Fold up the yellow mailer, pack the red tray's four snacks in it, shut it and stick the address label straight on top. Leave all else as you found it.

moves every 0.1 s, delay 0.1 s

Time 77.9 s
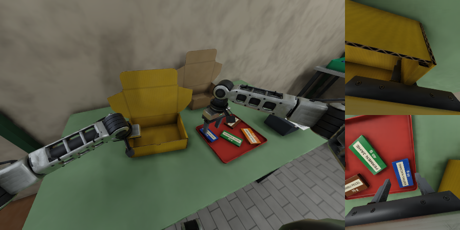C542 R547609343500600499411500454066e601550295 L451616337491589546402500480009e401572266 E488541

hold
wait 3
R501500500
hold
hold
R500500500
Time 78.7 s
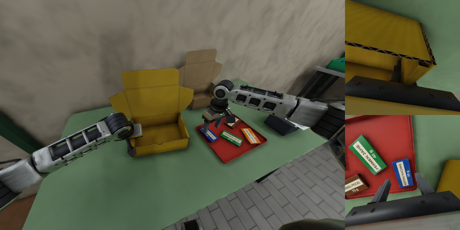C542 R547609343500600500411500454066e601550295 L452616337491589546402500480009e402572266 E488541

hold
R501500498500500500489 L500501501501499500535
R504501491500499500500
R508504484
R507513486500499500500 L500501499
R504520493
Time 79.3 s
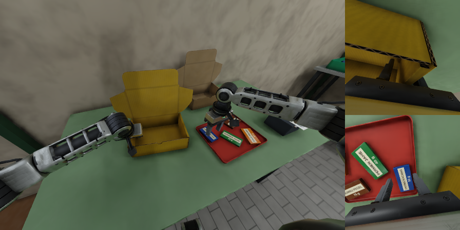C542 R550611339500600500412500453055e604550293 L452616338491588546402500479044e402572267 E488541

R501520497
R500515499
R500508500
hold
hold
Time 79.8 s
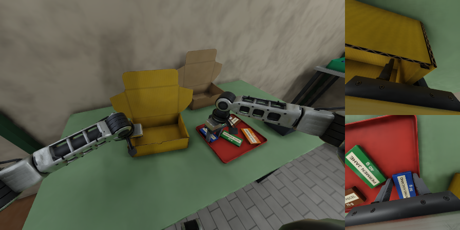C542 R550618337500600500412500453055e604553291 L452616337491588546402500479044e402572267 E488541

R500500500500500500490 L502483490
L504463480e491487502
L503450476500502500500
R500498500 L500447476500505500500
R500488500500500500496 L490451485501515499500
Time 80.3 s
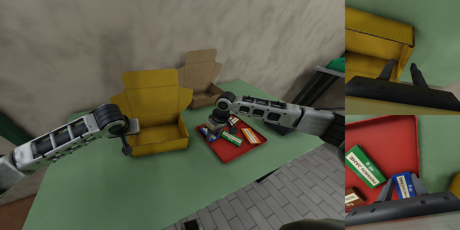C542 R550618337500600500412500452047e604553291 L454596328492588547402501482044e397565267 E488541

R499475500 L479459496502525498500
R499461500 L473468504502529498500
R497452500 L472476510503530497500
R484454499500502500500e491486512 L471480512503530497500
R467461498500504500500e481489520 L471481512503530497500
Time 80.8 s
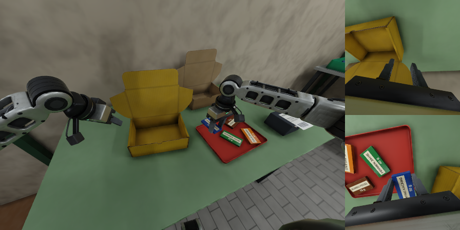C542 R549600338500600500412500453047e605548292 L442581329518586547404505529044e384557256 E488541

R453475498500506499500e470496526 L474481514503531498500
R445489498500507500500e461502528 L478482515503531498500
R442496498500507500500e455504527 L484483518503531497500
R441496497500507500500e453502524 L490483521503530498500
R441497496500508500500 L497483525503530498500
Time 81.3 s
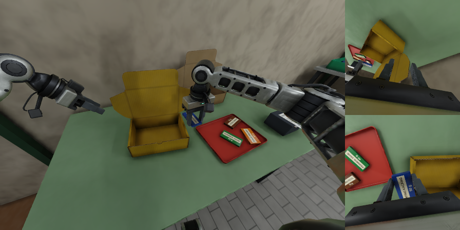C542 R517590336501600500406501465047e582546308 L429569339549582530441506580044e383551258 E488541

R442497497500508501500 L501484528503530498500
R443498497500507501500 L504487527503527498500
R444501497501507501500 L505489523503522498500
R447512497501506500500 L503494513502513500500
R452525498500506500500
